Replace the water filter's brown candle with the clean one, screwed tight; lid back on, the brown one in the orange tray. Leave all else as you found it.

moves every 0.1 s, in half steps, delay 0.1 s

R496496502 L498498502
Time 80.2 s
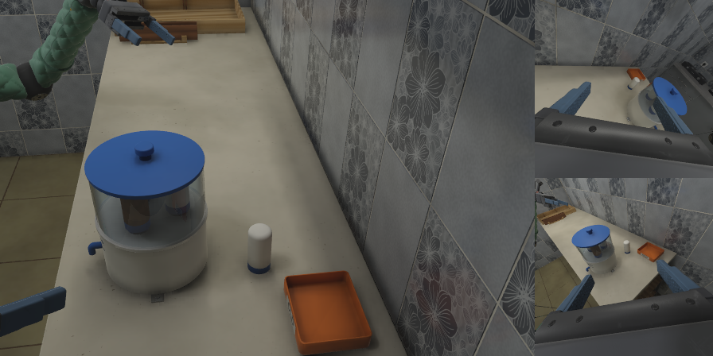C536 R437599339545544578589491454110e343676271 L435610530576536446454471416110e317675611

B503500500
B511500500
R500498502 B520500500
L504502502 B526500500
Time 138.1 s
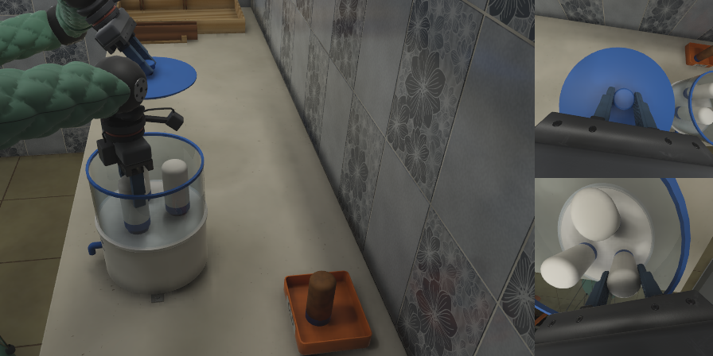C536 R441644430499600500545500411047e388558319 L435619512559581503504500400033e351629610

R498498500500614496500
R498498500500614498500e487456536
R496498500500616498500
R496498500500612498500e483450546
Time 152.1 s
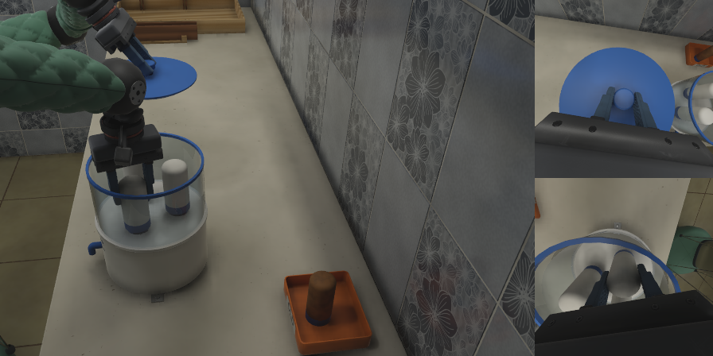C536 R440645430500600500409500458047e378538332 L435619512559581503504500400033e351629610

hold
R498496500
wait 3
R498496498
hold
hold
R498496498500510498511
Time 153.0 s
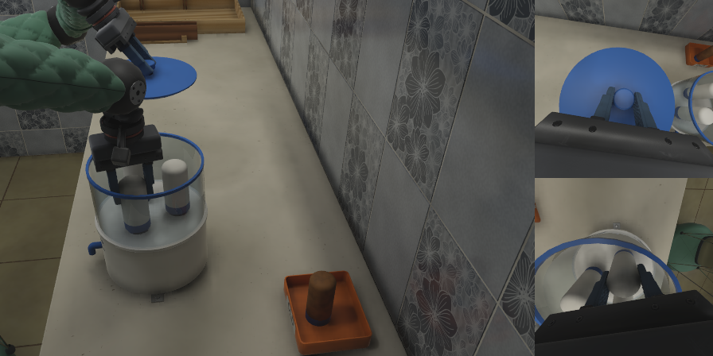C536 R440645430500600500409500459047e378537332 L435619512559581503504500400033e351629610

hold
hold
hold
R498486500500504500500e516514498 L500496488500502500500
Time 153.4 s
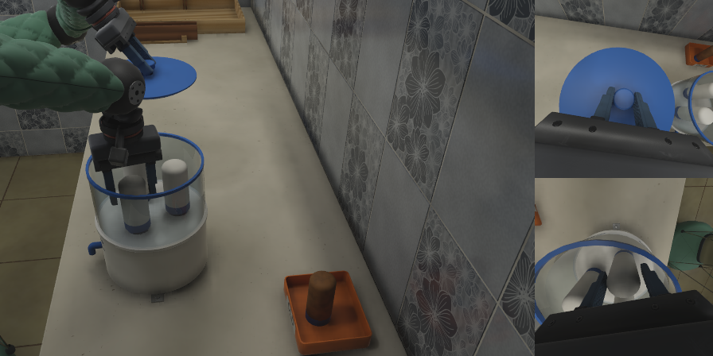C536 R440645430501600500407501462058e377537332 L435619512559581503504500400033e351629610

R498464500e516528480 L503496470500504500500
R498436498e519540462 L507496444500508500500
R498412496e521554450 L510496418500512502500
R499408478500500494508e507546446 L512496402500516502500
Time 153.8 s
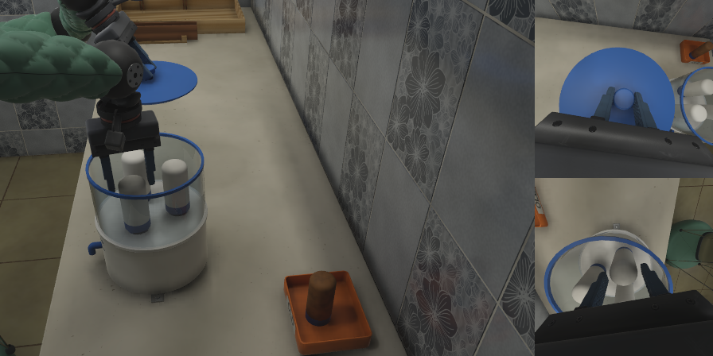C536 R440635430501600500407500464058e378541327 L436619504558581500499500400033e356629607

R501420444498502486500e477524441 L515496396500516500500
R504440416496504480518e456512435 L515494396498516498500
R504460398497504474500e444520425 L513494392498518500500
R505476390495502472510e442532419 L513496392500518500500
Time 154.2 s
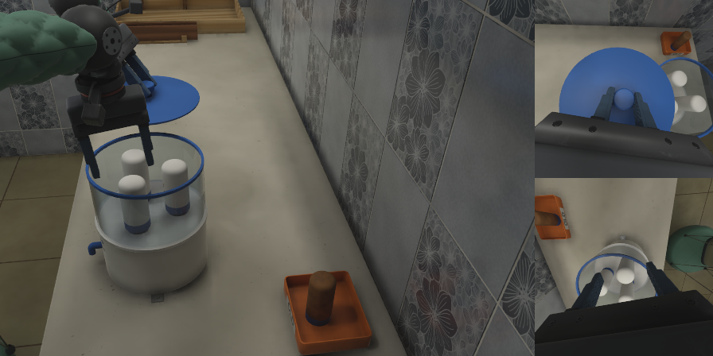C536 R441621417511599499407510465076e372546312 L440619482557582493488500401033e368627594

R507480388495502470500e444540417 L515496394500516500500
R509478388495504470510e444548417 L517498396500516498500
R507478392495504472500e446558421 L514496400498516498500
R505478392495504472510e446572419 L512500402498516498500
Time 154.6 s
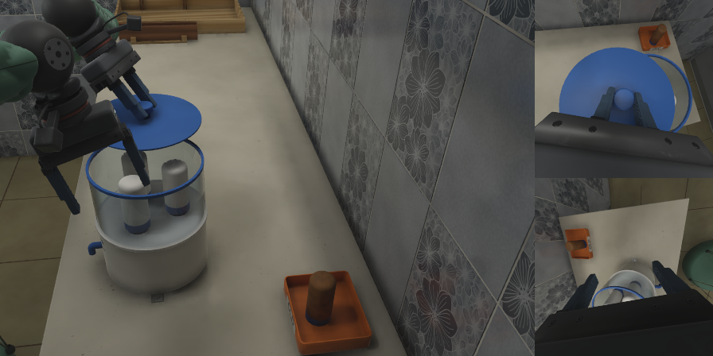C536 R443617393532595495410529467096e358555293 L444619459556582486476501403033e380625579

R505478394495504472500e450584421 L512504408498516498500
R504480408495504474504e462582435 L508514430500512498500
R504484430496502480500 L503530462500506500500
R501486456496502488500 L500528490
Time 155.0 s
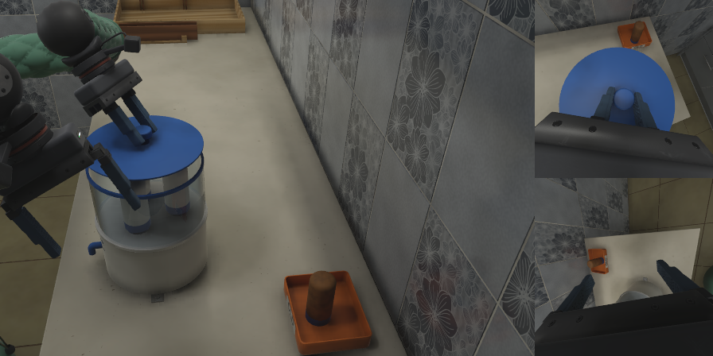C536 R445614372550587492417545468110e346573275 L446621441555581481466501406033e388626565

R498492484 L498514502
R498496500498500498500
hold
hold
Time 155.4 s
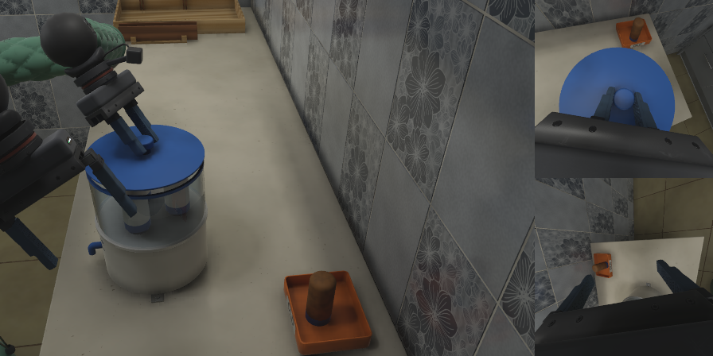C536 R445613368553584491418548467110e343579271 L447625441555581480466500406033e388628565

R496496500
hold
hold
L496494504
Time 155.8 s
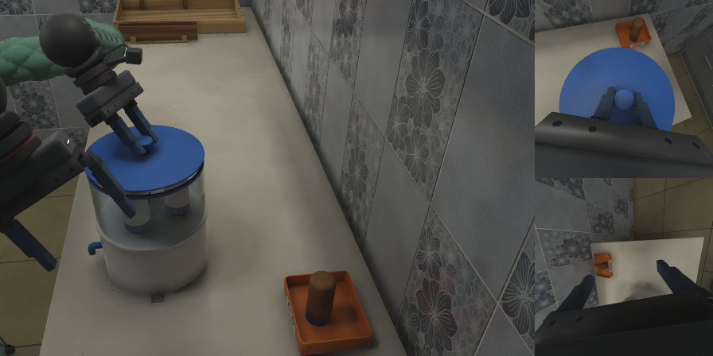C536 R445613368553584491418548467110e343579271 L447625441555581480466500406033e388628564

R496496502
hold
hold
L498502502
L498510502498500498500
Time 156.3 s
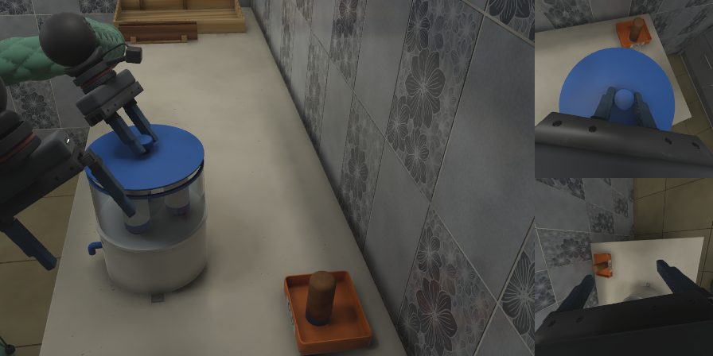C536 R445613368553584491418548467110e343579271 L446624441555581480466500406033e388628564

L498512502
L498510502
L496508502
L496508500
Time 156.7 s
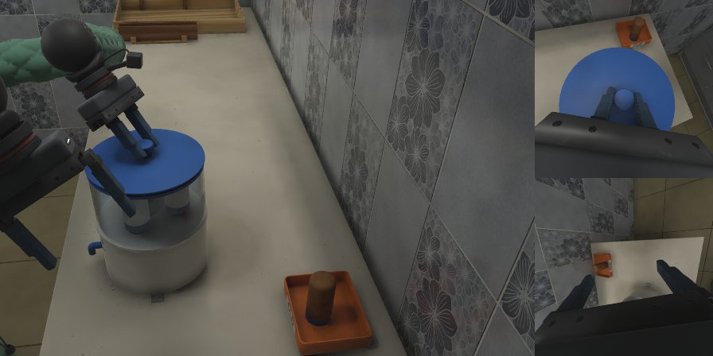C536 R445612368553584491418548467110e343579271 L447627441555581480466500406033e388630565

hold
hold
hold
L498502502500500500527
hold
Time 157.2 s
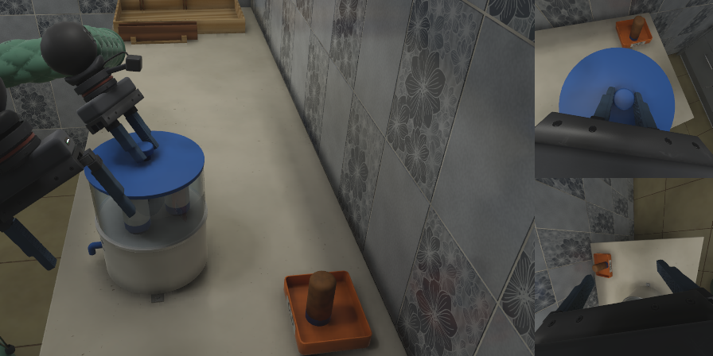C536 R445613368553584491418548467110e343579271 L446628441556581480466500406033e388630565

hold
hold
hold
hold
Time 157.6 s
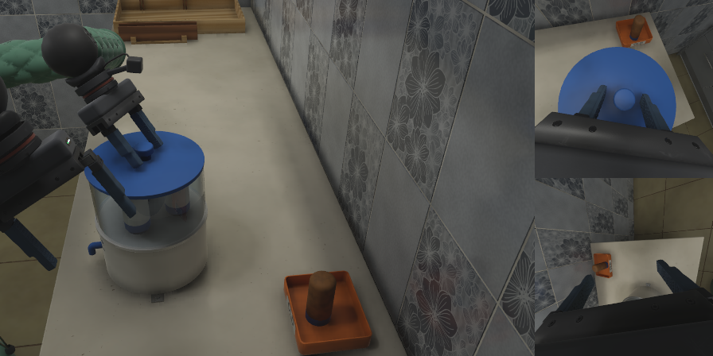C536 R445613368553584491418548467110e343579271 L447629441556581480466500406060e388631565

L492488504500500500507
L482474508
L468456513500500500515
L453440523
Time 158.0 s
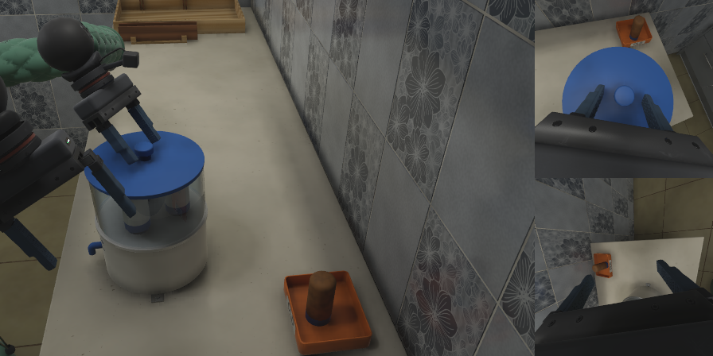C536 R445613368553584491418548467110e343579271 L444626442555581480466500406077e387630566

L443430533500500500512
L437432540
L435436546500500500511
L437442550
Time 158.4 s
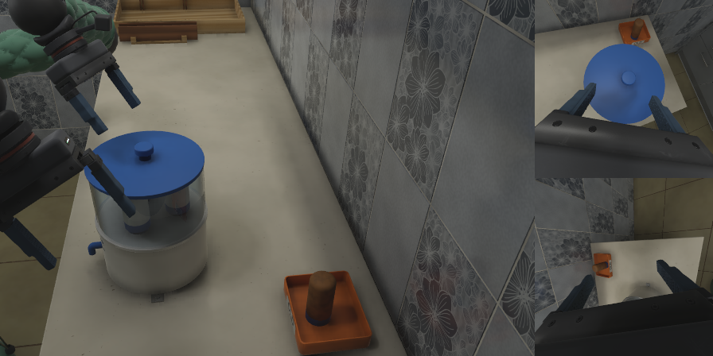C536 R445612368553584491418548467110e343579271 L433612449556581480466500406103e384622571

L445450545500500502505
L457460535e479474530
L471474521e481470524
hold
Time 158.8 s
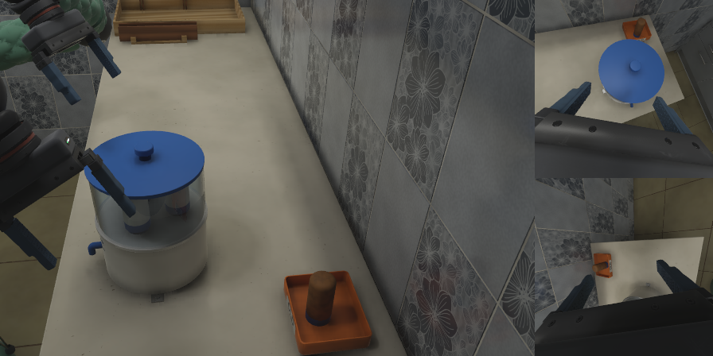C536 R445612368553584491418548467110e343579271 L423603457555581480466500406110e379616578

L494496502
hold
hold
hold
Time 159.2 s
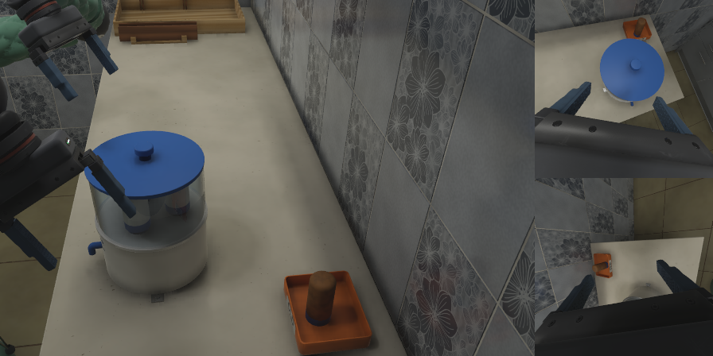C536 R445613368553584491418548467110e343579271 L422603458555581480466500406110e378614580

hold
L496498504
hold
hold
hold
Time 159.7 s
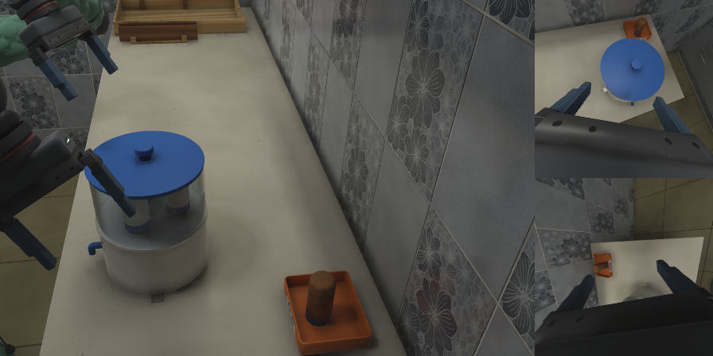C536 R445613368553584491418548467110e343579271 L422603458555581480466500406110e378614580

hold
hold
hold
hold
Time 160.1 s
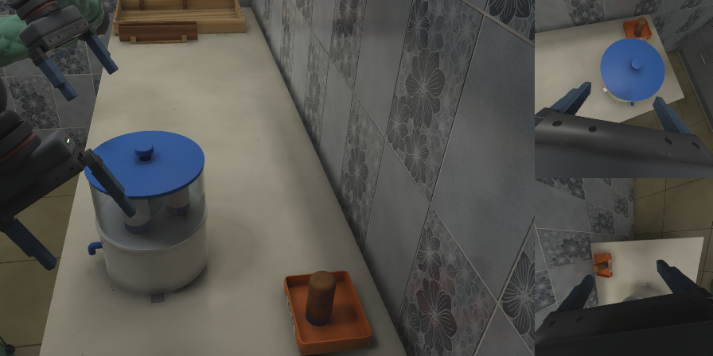C536 R445613368553584491418548467110e343579271 L422603458555581480466500406110e378614580

hold
hold
hold
hold
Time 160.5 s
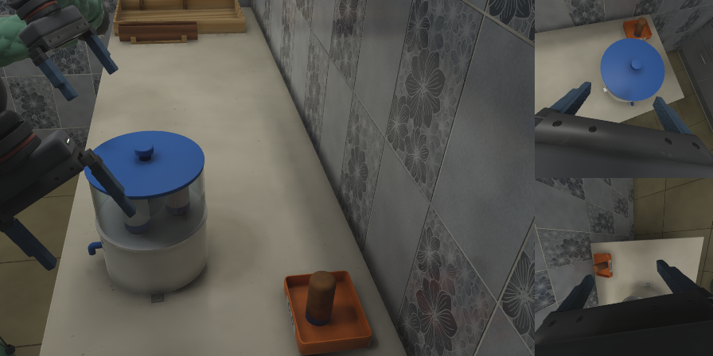C536 R445613368553584491418548467110e343579271 L422603458555581480466500406110e378614580

done
